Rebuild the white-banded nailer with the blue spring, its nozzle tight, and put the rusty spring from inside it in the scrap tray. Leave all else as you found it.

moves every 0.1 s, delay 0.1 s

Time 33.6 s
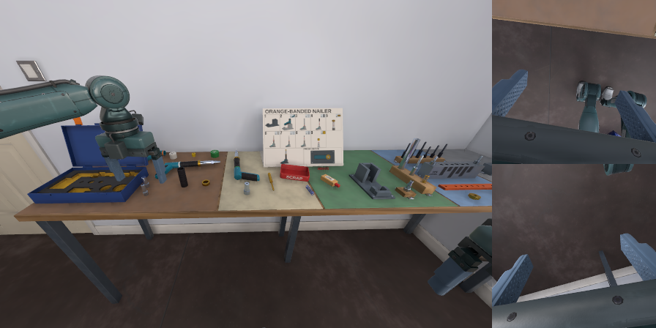C530 R598577286500600500400500509110e637527222 L432563345500600500600500492110e387520287

hold
R500498500 L500498500
R500491500e500491500 L500491500e500491500
R500483500e500482500 L500483500e500482500
R500477500e500478500 L500477500e500478500
R500475500e500481501 L500475500e501478500
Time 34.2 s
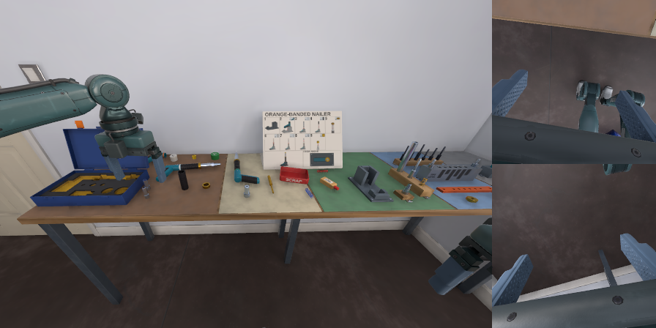C530 R598576286500600500400500509110e637527222 L432563345500600500600500492110e387520287

R500477500e500483501 L500477500e501480500
R500483500e500483500 L500483500e500483500
R500484500e500483500 L500483500e500483500
R500483500e500483500 L500483500e500483500
R500483500e500483500 L500483500e500483500
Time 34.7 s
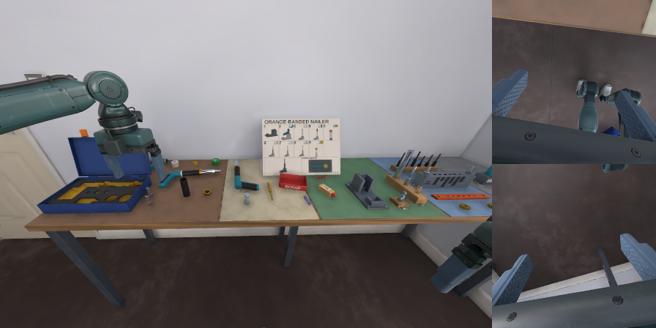C530 R598575286500600500400500509110e637527222 L432561345500600500600500492110e388519287

R500486500e500482500 L500486500e499484500
R500491500e500483499 L500491500e499486500
Re500491499
R500500500 L500501500
hold
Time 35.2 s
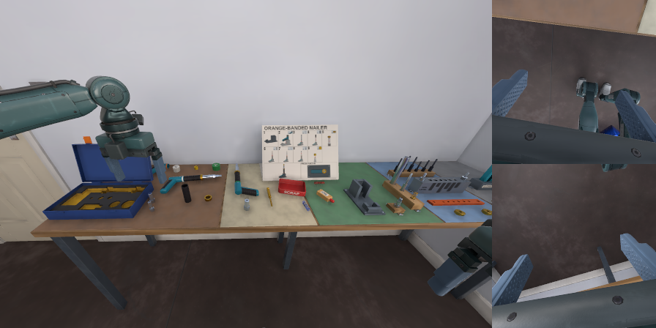C530 R598577286500600500400500509110e637527222 L432564345500600500600500492110e387520287

hold
hold
R499500500
R496500501500501502500
R491500502501504505500
R485500504501506509500
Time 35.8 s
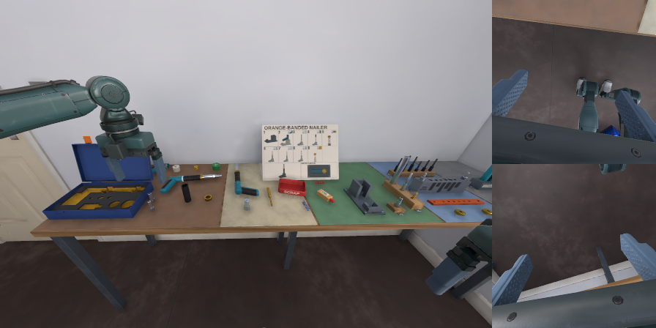C530 R596577286496600500401496511110e637528222 L432564345500600500600500492110e387520287

R479500505501508513500
R473499507500511516500
R467495508500514519500
R462491510499516523500
R459486512497519527500
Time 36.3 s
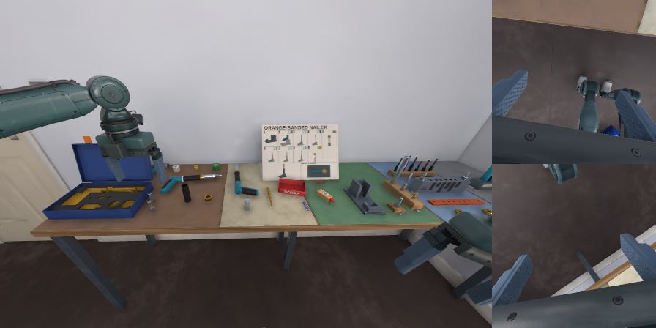C530 R580575290465594505412466533110e637531223 L432564345500600500600500492110e387520287

R457480515494522530500
R456473518491524533500
R458465521487525536500
R462457524483527539500
R468451528478528542500
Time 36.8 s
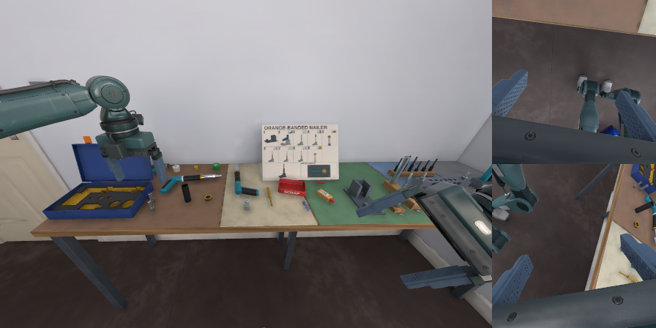C530 R557559300420558516470438573110e638537227 L432564345500600500600500492110e387520287

R477446533474527544500
R488445538469526546500
R499447543464525548500
R510452547460523550500e500512511 Le500501500
R520461551457521552500
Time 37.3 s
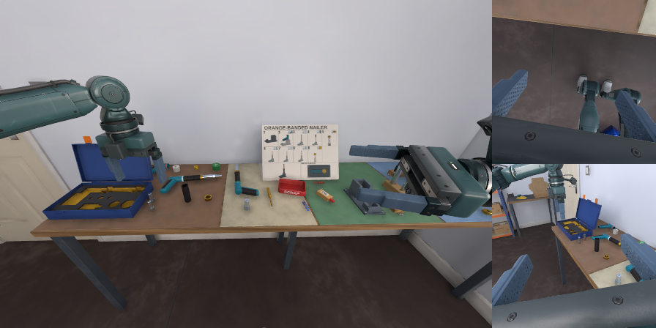C530 R553530321410498543543504590110e638545233 L432563345500600500600500492110e387520287

R528474554454519553500
R534490555451517554500
R536506553449515554500
R533522549448514553500
R527537542448513552500
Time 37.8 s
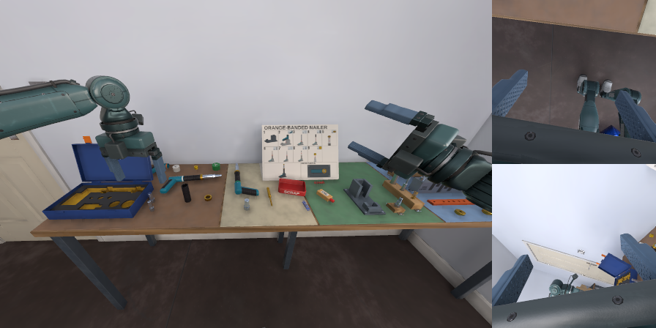C530 R570528349445483582504597523110e638550241 L432563345500600500600500492110e387520287

R521550534448513551500
R513559523448514548500
R505562512449514544500
R499561501451514540500
R496556492453514535500e496502514
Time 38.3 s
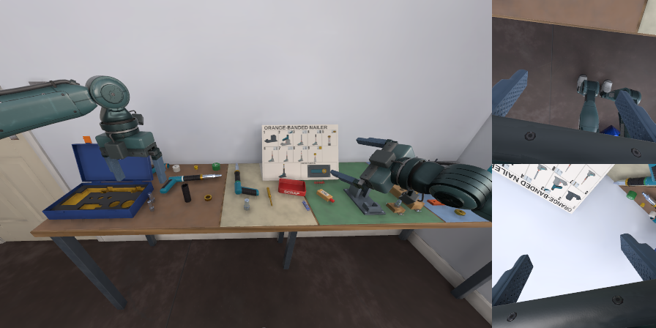C530 R575558360463531588426547452110e635555250 L432563345500600500600500492110e387520287

R494548484455513530500e497498512
R493538479458512526500e497497511
R491531475460511522500e497498511
R490523472462511519500e498497509
R489516470465509516500e498497508
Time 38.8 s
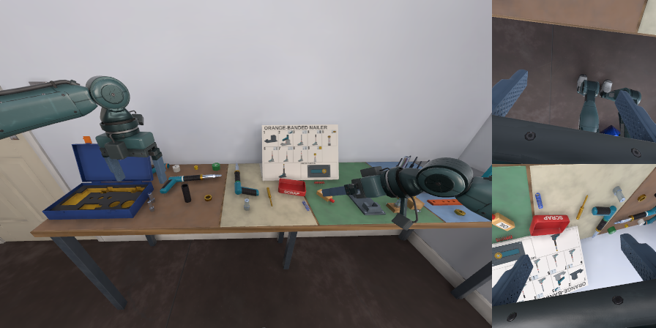C530 R571579348455571555411470466110e634554255 L432564345500600500600500492110e387520287

R489510469468507514500e498497507
R489506470470506512500e499495506
R490501472473505509500
R492498475477504507500
R493497478480502506500
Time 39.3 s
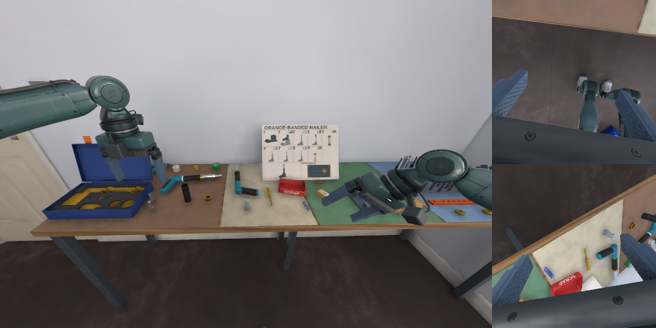C530 R566581333443580519418442501110e633552258 L432563345500600500600500492110e387520287

R494496481483501505500
R496496484486501504500
R497496488490501503500
R498497492493500502500e500497501
R499499496e500496501
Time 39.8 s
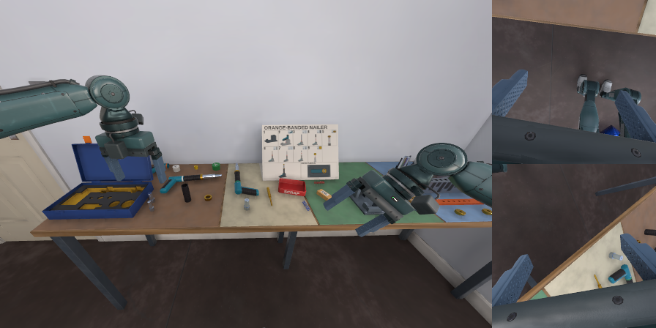C530 R563579325438578501423439517110e632552260 L432563345500600500600500492110e387520287

R500500499499500500500
R500500500
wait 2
B501500500
B507499501
B516496503
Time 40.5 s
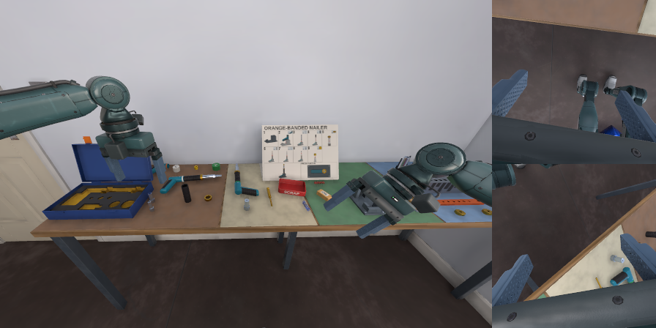C530 R563579325438578500423439517110e633551261 L432563346500600500600500492110e387520287

B527494505
B537492506
B546491508
B553489509
B558488510
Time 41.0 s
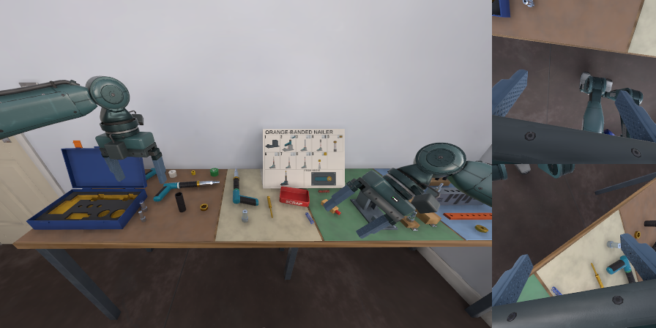C530 R563579325438579500423439517110e633551260 L432564345500600500600500492110e387520287

B562487510
B564487511
B565487511
B564487511
B562488511
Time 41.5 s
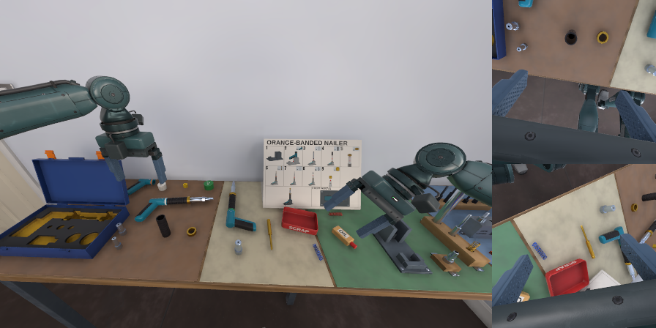C530 R563579324438578500423439517110e632551260 L432564345500600500600500492110e387520287

B558489510
B552489509
B544491508
B536493506
B526494504
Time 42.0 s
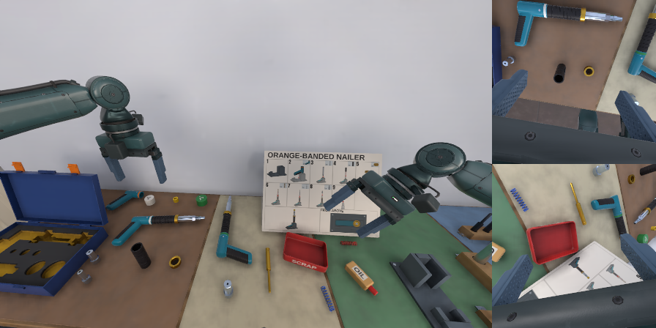C530 R563579324438578500423439517110e632551260 L432564345500600500600500492110e387520287

B516496503
B506499502
hold
hold
hold
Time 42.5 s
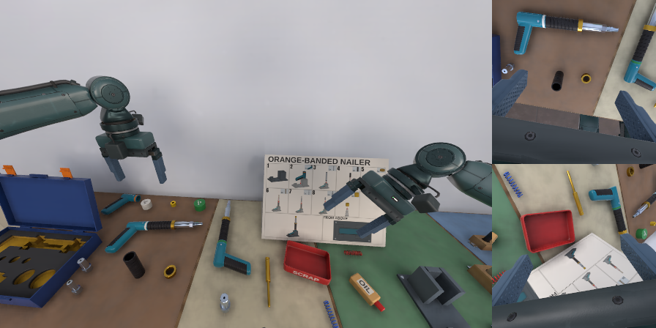C530 R563579325438578500423439517110e633551260 L432564345500600500600500492110e387520287

hold
hold
hold
R499494500492511502460 L494515504500513500460
R498489500483522505460 L488529507500527500460
R498486499480526506460 L486535508500532500460
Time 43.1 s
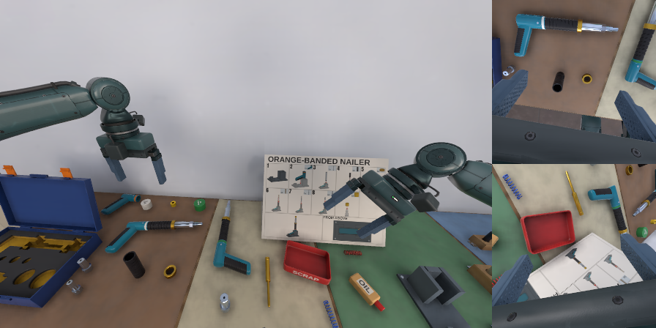C530 R563577324436577500427439531104e633551260 L430568346500600500598500478100e386523287

R498486499480525506460 L487534509500532500460
R498486499479524506460 L487534509500531500465e496511498
R498487500478524506460 L486535509500531500500e497510499
R498487500478524506460 L486535508501532500500e498510500
R498487499478524507500 L486534508501532500500
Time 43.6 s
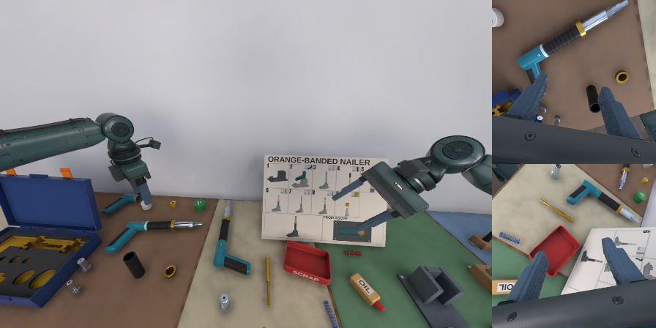C530 R562570324429570502460456580059e634549257 L423587351500600500568500427055e385530287

R498486499477523507500 L486533509500532500500
R498486500476522507500 L486534509500532500500
R498487500476522507500 L487535509500532499500
R499487499476521507500 L488532508501530500500
R499486499475521507500 L492519504501518500500
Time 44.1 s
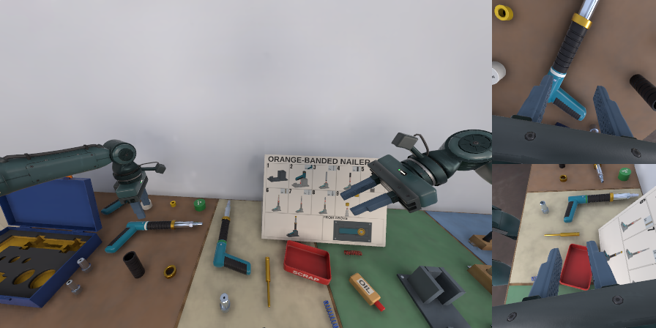C530 R561562324422562505503495600032e635547255 L415606355500600499515499401052e385537289

R498486500475520507500 L497506501500506500500
R498486499475519508500e502494495
R499487499476518507500e502493495
R499492500485511504500
R499498500495504502500
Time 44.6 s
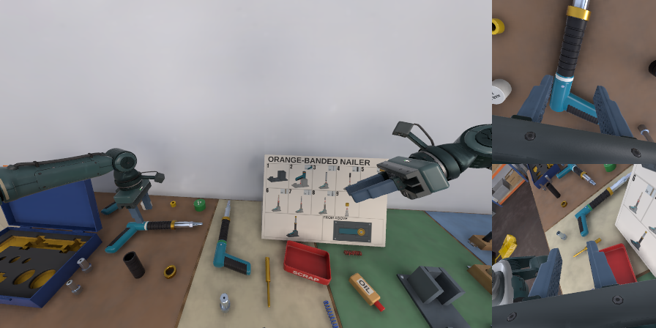C530 R560555323416554507533540585032e636544253 L414609356500600500504500400052e385537289

hold
hold
L504517505501501500500
L507533510e510509513
L506539508e511510513
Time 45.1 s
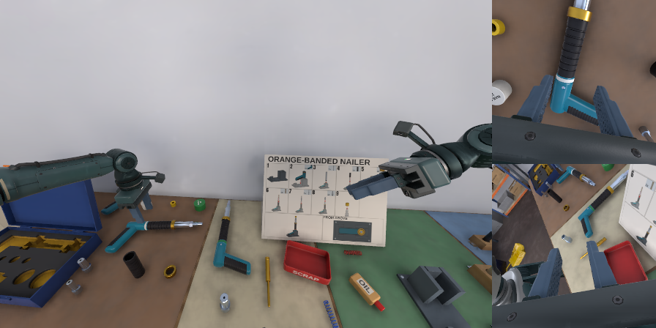C530 R560555323416553508534542584032e636544253 L415614358500600500503500400052e387540292

L504534505
L501528501
L500521501
L500512500
hold
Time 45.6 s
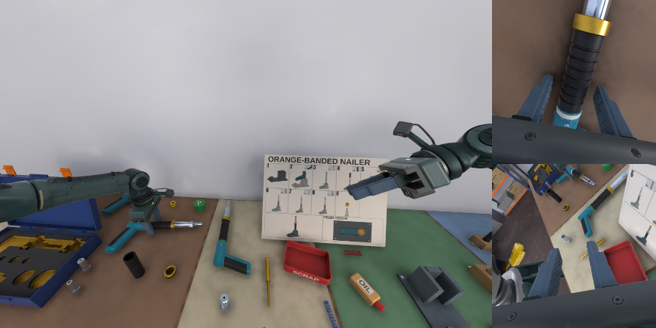C530 R560555323416553508534542584032e636544252 L416630359500600500503500400052e391545295

hold
hold
L500500500500500500460
L500500500500500500460
L500500500500500500460
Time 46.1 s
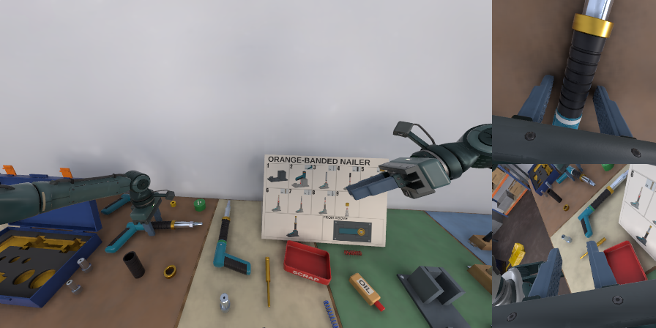C530 R560555323416553508534542584032e636544252 L416630359500600500503500400042e391545295

L500500500500500500463
hold
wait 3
L500497500
L500483500
L500467500
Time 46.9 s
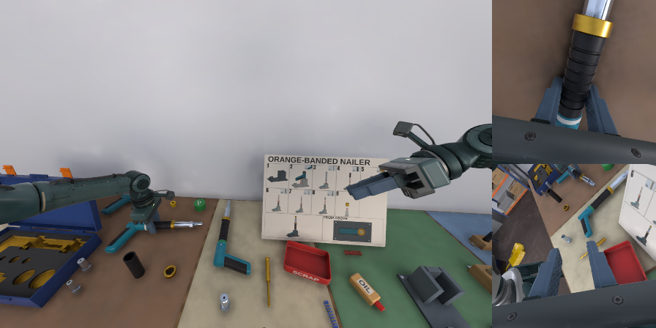C530 R560555323416553508534542584032e636544252 L416629359500600500503500400029e390544294

L503458500
L506458498e496484495
L517462494499501497500e496484494
L529467489499501494500e498488497
L539471485499502492500e499491498
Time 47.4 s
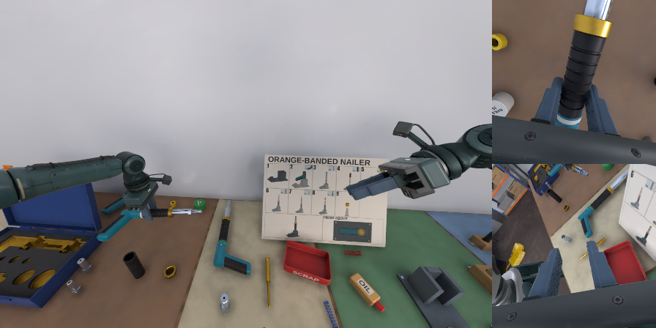C530 R560555323416553508534542584032e636545252 L422610357503600500503500400029e388537291

L544473483499502491500e500492499
L546474482499502491500
L547475482499502491500
L547479482499502492500
R498501500 L548483483499502491500
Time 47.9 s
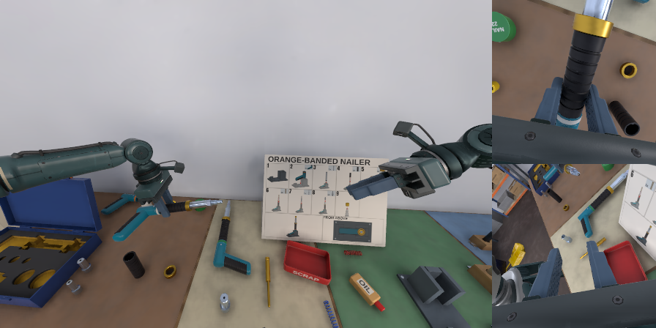C530 R560555323416553508534542584032e636544252 L446596348519598499500499400029e388533292

R486509501 L549487482499503491500e507498508
R474517502 L549492482500503491500e509496509
R469520502499500500500 L549497482500502490500e511499511
R471519502 L549501482499502490500e511505512
R473517502 L550503481499502490500e514504514
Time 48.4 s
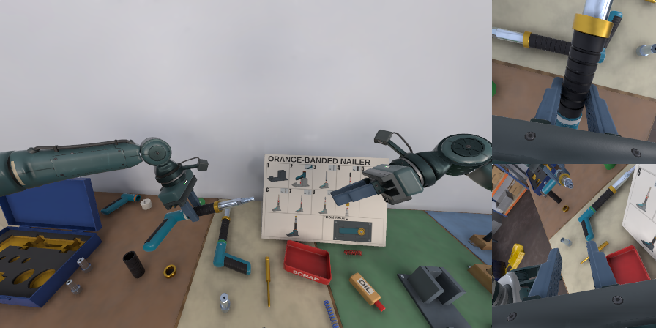C530 R549562324416553507534543584032e634547258 L473592339536593498495499400029e393534297

R477515502 L551507481500502490500e516505515
R486508501 L551508481500502490500e520507517
L547507483500502491500
L529503489500501494500
L510500496
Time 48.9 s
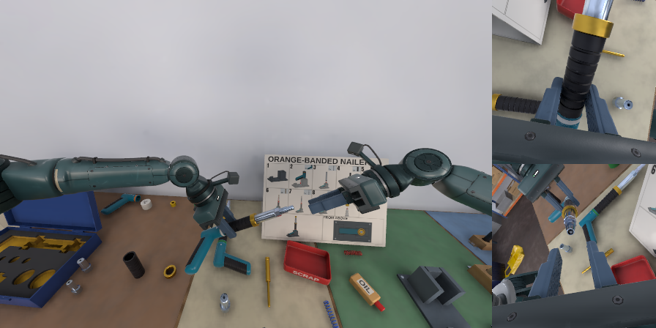C530 R541567325416553507534543583032e632549262 L499596329551586496492500400029e402537305

hold
R500500500
R498501500
R488504499501499500500
R478509499
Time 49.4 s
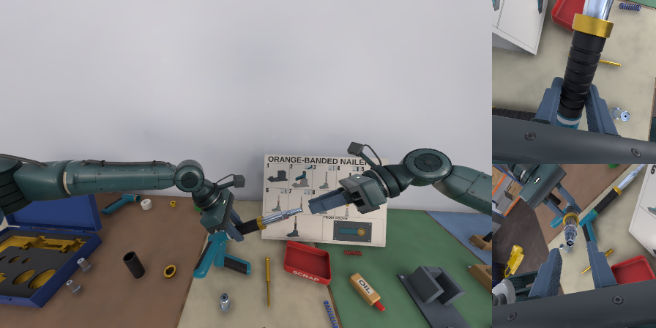C530 R540567325416553507534543584032e632549263 L500596329552585496492500400029e402537305

R474513500501500500500
R475514501
R480511501
R487508501
R494504500
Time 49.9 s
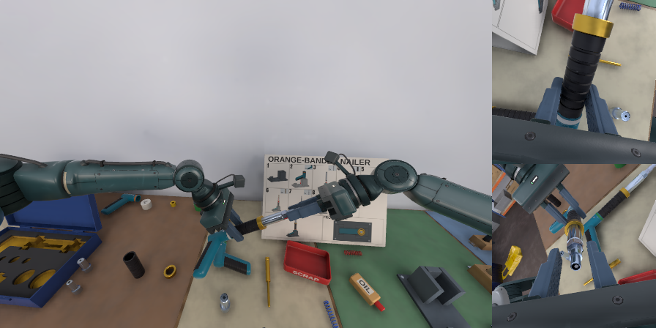C530 R528574325416553507534542584032e628552270 L500596329552585496492500400029e402537305

L500498500
hold
R500500500
R500500500500500500468
hold
hold
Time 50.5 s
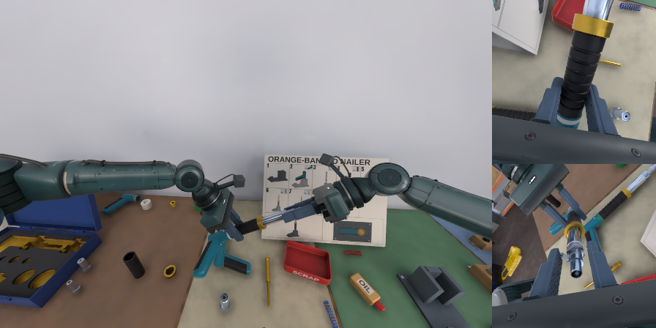C530 R527574325416553507534542584026e628552270 L500596329552585496492500400029e402537305

hold
L499498500499500500500
hold
R500500500504497499500
R500500500521486498500
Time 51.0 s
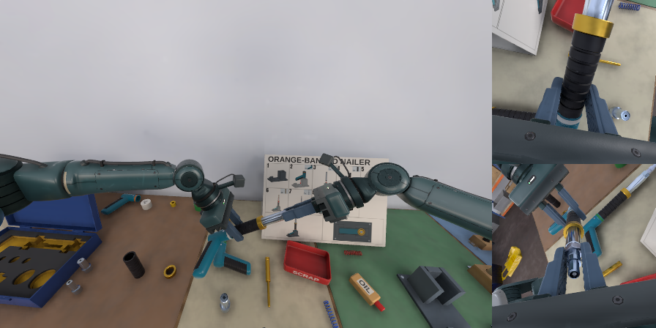C530 R527574325416553507534542584018e628552270 L500596329552585496491500400029e402537305

R500500499539475497500
R500500499547470496500
R500499499548468496500e498506501
R500500499548468496500
R500500499548468496500
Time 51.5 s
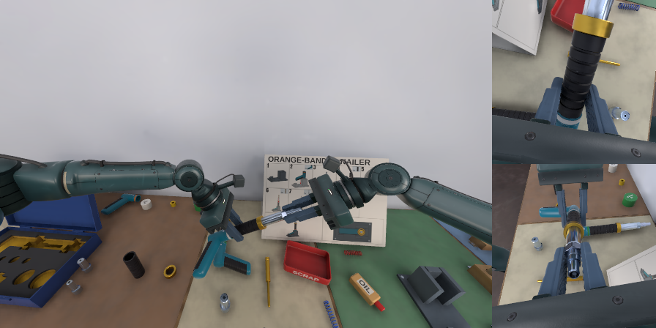C530 R527574326416553508489468594018e627556270 L500596329552585495491500400029e402537305

R500500499548468495500
R500500499548467495500
R500500498548467495500
R500500498548468495500
R500500499548468495500e498507500 L500498501
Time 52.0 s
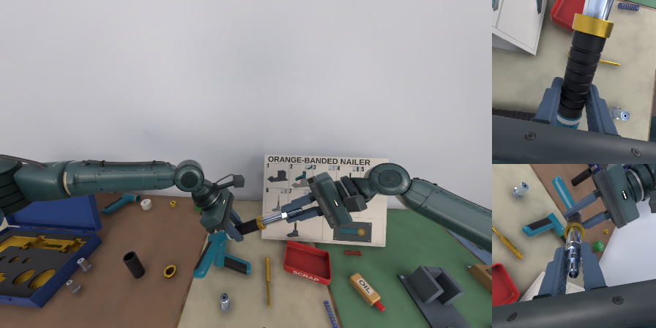C530 R527574326416553508448416514018e625562270 L500596329552585495491500400029e402537305

R500500499548468495500
R500500499548468495500
R500501498548467495500
R500501499548468495500
R500500499548468495500e497507501
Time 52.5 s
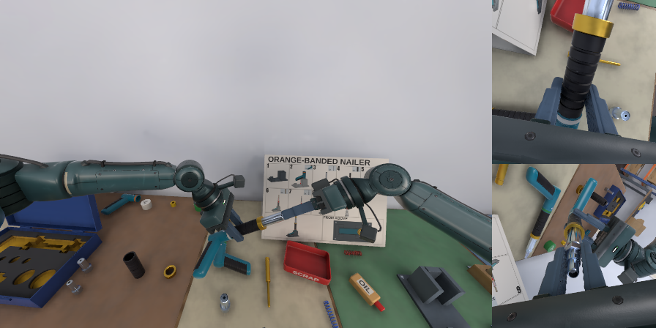C530 R527574326416553508463454419018e623567270 L500597329552585495491500400029e402537305

R500500499548468495500
R500500499548468496500
R500500499548468496500
R500500499548468495500
R500500499548468495500e496506501
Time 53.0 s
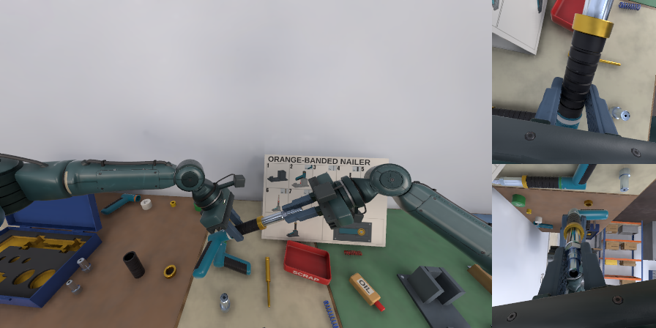C530 R527574326416553508518542411018e621572270 L500596329552585495491500400029e402537305

R500500499548467495500
R500501499548467495500
R500501499545470496500
R500500499528481497500
hold
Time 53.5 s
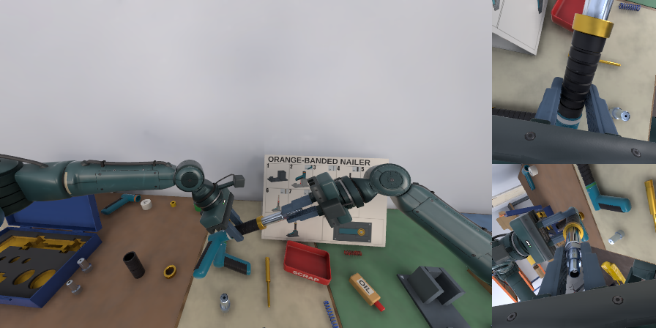C530 R527574326416553508553585492018e619576270 L500597329552585495491500400029e402537305

hold
hold
hold
R500500500486508501511
R500500500471518503500e503493501
R500500501460526503500
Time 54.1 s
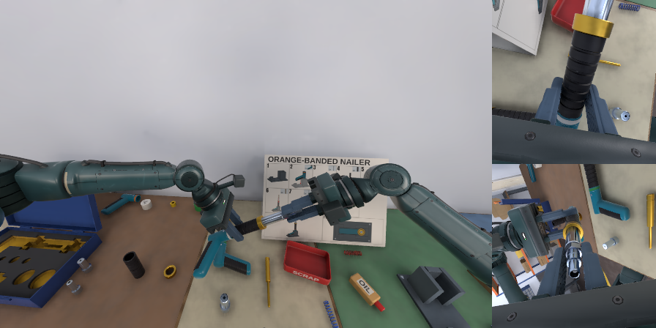C530 R527574326416553507551583479028e620575270 L500597329552585495491500400029e402537305

R500500500454530504500
R500500500451532504500
R500500500450532504500e505490500
R500500500450532504500
R501499500450532504500
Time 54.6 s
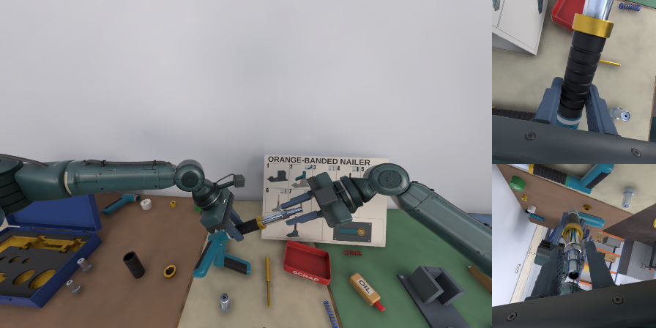C530 R527575326416554507511529405029e622570270 L500597329552585495491500400029e402537305

R501500499450532504500
R500500499450533504500e505490499
R500500500450533505500
R500499500450532505500
R500499500450532504500
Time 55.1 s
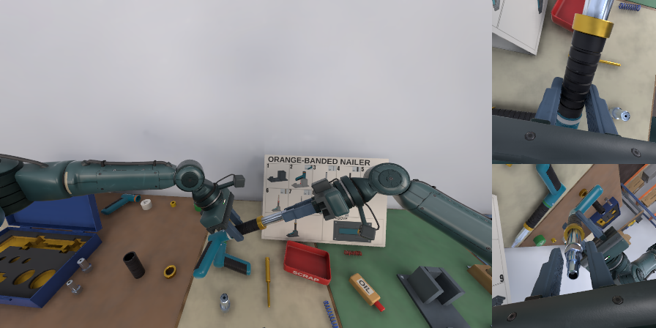C530 R527575326416553507457441432029e624566270 L500597329552585495491500400029e402537305

R500500500450532504500e504487501
R500500500451532504500
R500500499451532504500
R500500499450532504500
R500500500450533504500
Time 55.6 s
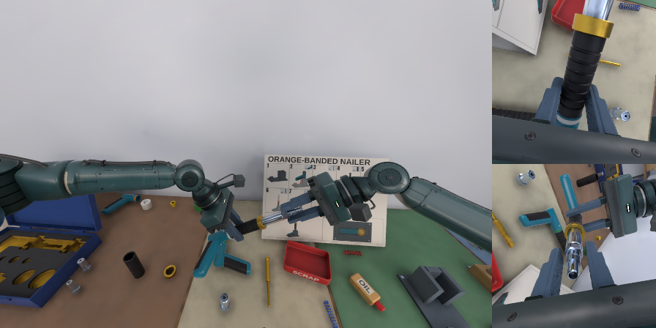C530 R527574326416554507452420535029e626560270 L500596329552585495491500400029e402537305

R501499500450533504500
R500499499450532505500
R500500500450532505500e503487500
R500500500451532504500
R500500500451533504500
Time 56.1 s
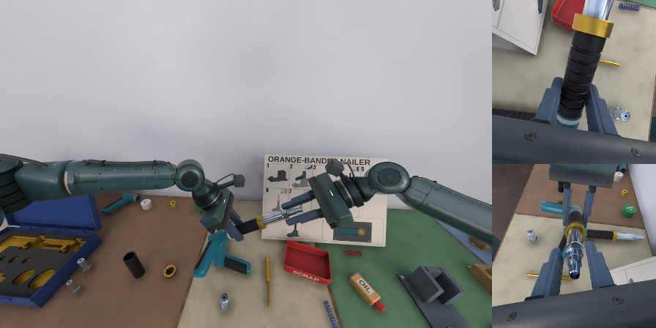C530 R527574326416553507501489599029e627554270 L500596329552585495491500400029e402537305

R500500499453530504500
R501500500471519502500
R500500500490507501500
hold
hold
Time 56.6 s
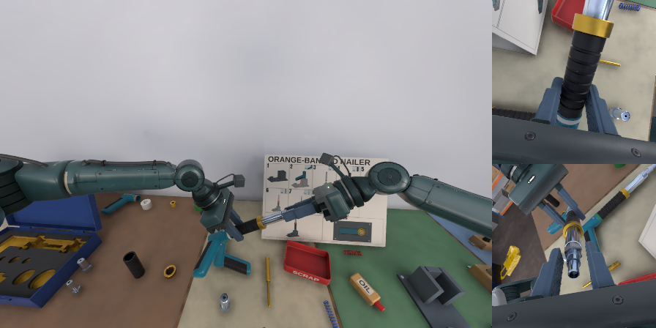C530 R527574326416553507534542584029e628552270 L500596329552585495491500400029e402537305

hold
hold
hold
R500499499
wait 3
R500500500500500500471
hold
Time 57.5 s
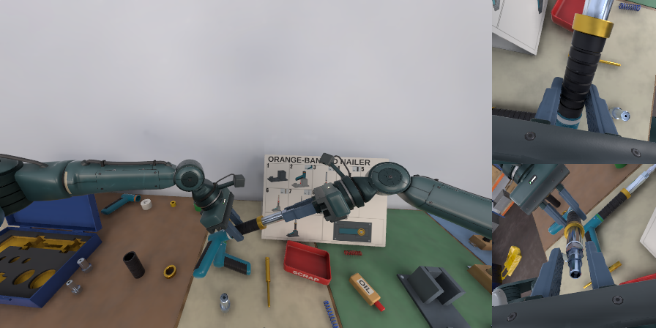C530 R527574326416553507534542584029e628552270 L500597329552585495491500400029e402537305

hold
hold
hold
hold
R500500499511493499500
R500500499530480497500
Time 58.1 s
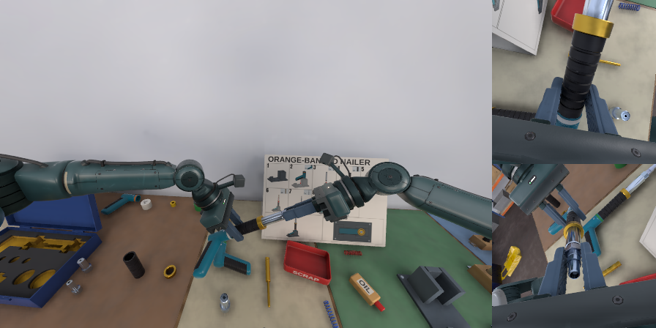C530 R527574326416553508533540586018e628552270 L500596329552585495491500400029e402537305

R500500499543471496500
R500500499547469496500
R500500499548468496500
R500500499548468496500e498508500
R500500499548468495500
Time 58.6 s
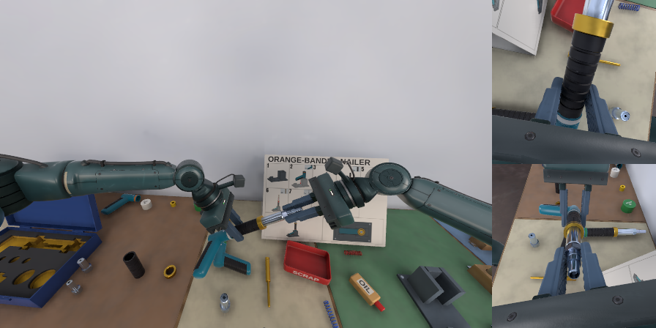C530 R527574326416553508483460590018e627558270 L500596329552585495491500400029e402537305

R500500499548468495500
R499500499548467495500
R500500499548467495500
R500500499548468495500e497508501
R500500499548468496500
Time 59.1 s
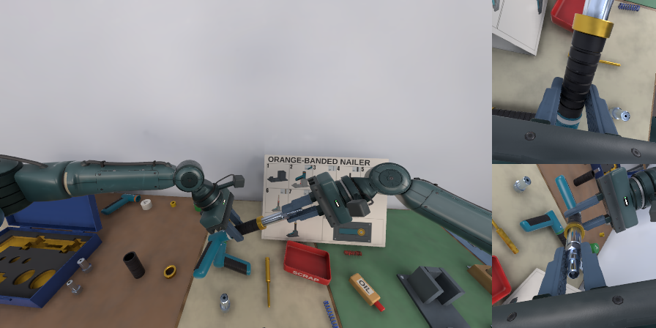C530 R527574326416553508447415503018e625563270 L500597329552585495491500400029e402538305

R500500499548468495500
R500500499548468495500e497506501
R500500499548468496500
R500500499548468496500
R500500499549468495500
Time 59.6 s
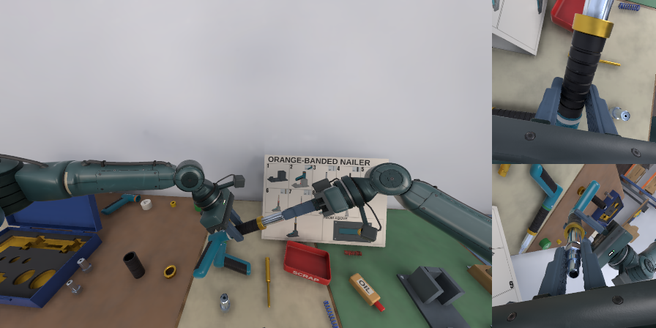C530 R527574326416553508468462413018e623568270 L500597329552585495491500400029e402537305

R499500499549468495500
R499500499548468496500e496507501
R500500499548468496500
R500500499548468496500
R500500499548468495500
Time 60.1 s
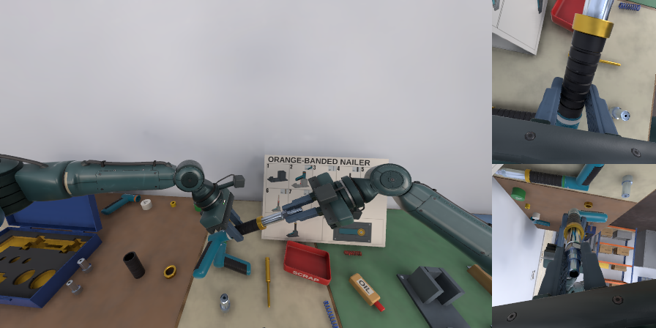C530 R527574326416553508523550416018e621572270 L500597329552585495491500400029e402537305

R500500499548468495500
R499500499548468495500
R499500499537475496500e497504502
R500501499518487498500
hold
